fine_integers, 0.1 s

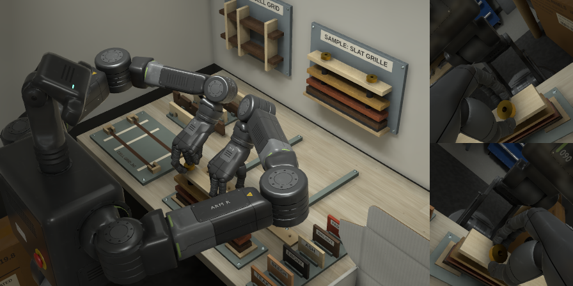R 382 -82 1003, 0 -1 -100, -100 -3 0, 26, tips 15 26 125, 24 65 126, 7 67 126, -10 40 66, -22 39 60. L 379 89 1002, -1 0 -100, 100 -2 -1, 28, tips 17 -25 124, 24 -67 126, 7 -68 125, -10 -43 56, -22 -42 51. Base. Camera -299 -1000 2040, 46 65 -61, 79 -61 -6
38157,-8203,100292,22536,-21824,46,2558,1464,2565,12482,2360,6529,12589,653,6717,12592,-984,4020,6612,-2163,3863,5952,37934,8931,100225,-22453,-21970,114,2755,1663,-2540,12420,2355,-6750,12563,687,-6841,12531,-972,-4313,5556,-2215,-4182,5062,0,0,0

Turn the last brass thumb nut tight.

38119,-8223,100294,20742,-23527,31,859,1615,3736,12176,2310,6029,12431,645,6380,12376,-984,4020,6412,-2063,3963,5802,37897,8932,100225,-20783,-23524,-15,3633,1559,-2086,12420,2363,-7303,12563,673,-7115,12528,-972,-4163,5956,-2165,-4032,5362,-10,4,2
